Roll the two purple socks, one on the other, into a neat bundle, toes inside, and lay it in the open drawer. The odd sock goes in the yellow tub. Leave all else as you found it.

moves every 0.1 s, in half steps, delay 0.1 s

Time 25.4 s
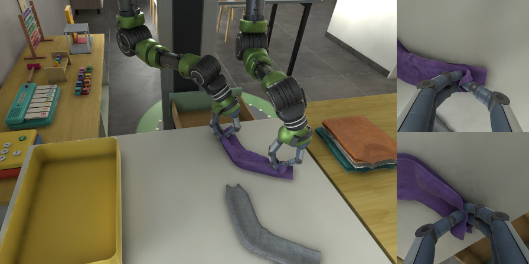C539 R530651432506600496409507540003t500491642i512511645m488511645e447599503 L571651398487599494594511467002t500509643i512489645m488490645e552597497

R487498506503500506500t500488501i500512501m500511501 L508500499497498492500t500511501i500489500m500489500
R487500506503500508500t500497500i500504500m500504500 L510500498496500490500t500502500i500496500m500497500
R487500506503500508500t500490500i500511500m500511500 L510500498496500490500t500510500i500488500m500489500
R487498506503500508500t500491500i500509500m500510500 L510498498496500490500t500510500i500490500m500490500
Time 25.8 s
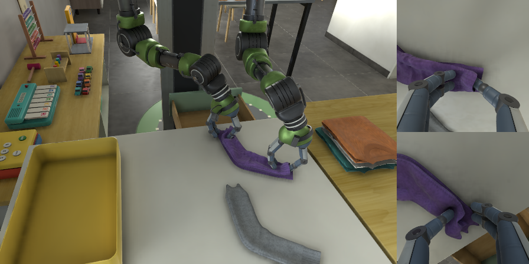C539 R528651433503600498409504540032t500474646i512524647m488524647e447599503 L572651397491599492595506468031t500525646i512477647m488477647e552597497

R487490506i500508500 L508488499497500492500m500491500
R483476505501500506500 L504478501499502492500
R469458497501500506500 L495464509499508492500i500498500
R451444488 L483458519499516492500
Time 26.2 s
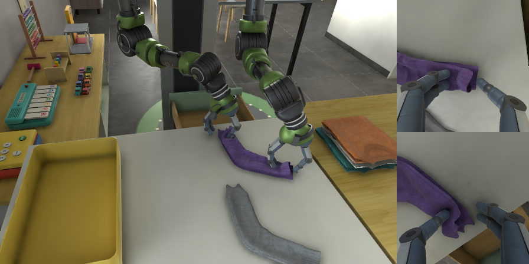C539 R526650433500600500409500540050t500466646i512533647m488533647e447599503 L574650397495599490595501468049t500534646i512468647m488467647e552598498

R428438474504500501500 L467462532499528492500
R412440462506500499500 L455470544501538492500
R410450451513502494500 L444480554501544492500
R419460441523502490500 L439486559501546494500
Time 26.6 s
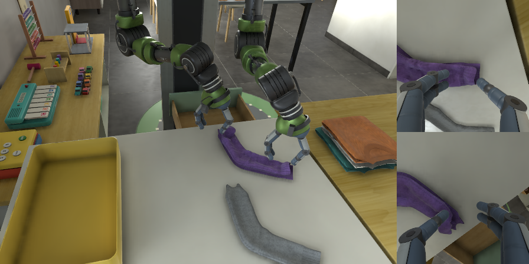C539 R517641430499600501409498541051t500466646i512533647m488533647e445599504 L570644400498599490590497457050t500534646i512467647m488467647e551598503

R434472432532504484500 L432494566501546494500
R447478426537504481500 L427498571501544494500t500502500i500498500m500498500
R452482423541506479500 L422502576501542494500
R456484422543506476500 L417504581501540496500
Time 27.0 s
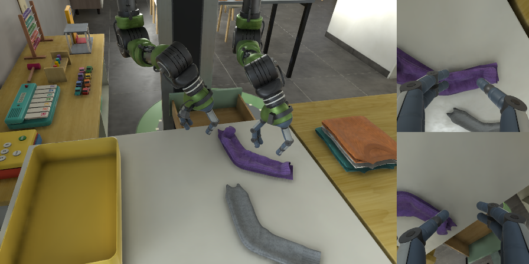C539 R506635420506599515409499542051t500466646i512533647m488533647e447598497 L560642410500600491577494436051t500535646i512467647m488467647e550599515

R456484422545508476500 L415506584501538496500
R458484424545508476500 L413508586501538496500
R459484426543506476500 L413508586501538496500
R462486432541506477500 L413508586501538496500
